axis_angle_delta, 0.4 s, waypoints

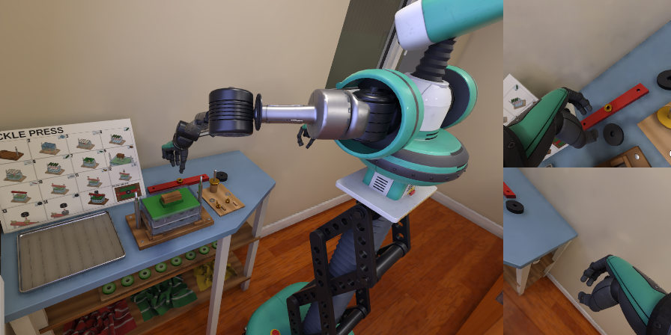R 446 -217 154, -1 0 -100, 98 18 0, 18, tips 15 30 125, 24 63 125, 6 63 126, -10 40 66, -21 39 60. L 565 374 130, -1 1 -100, -100 8 1, 37, tips 15 -21 125, 24 -73 126, 6 -73 126, -10 -40 66, -21 -39 59. Base. Camera -253 808 718, 60 -61 -52, -63 -76 15

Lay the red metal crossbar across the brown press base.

right position: 0.0 0.0 0.0; gripper: 1.8; thumb: 0.0 -0.1 0.0; middle: 0.0 0.1 0.0; ring: 0.0 0.0 0.0; little: 0.0 0.0 0.0
left position: 3.4 -2.3 -6.4; rotation: -0.09 -0.56 -0.83 0.5; gripper: 3.7; thumb: 0.0 0.0 0.0; index: 0.0 0.0 0.0; middle: 0.0 0.0 0.0; ring: 0.0 0.0 0.0; little: 0.0 0.0 0.0
base: 0.0 0.0 0.0
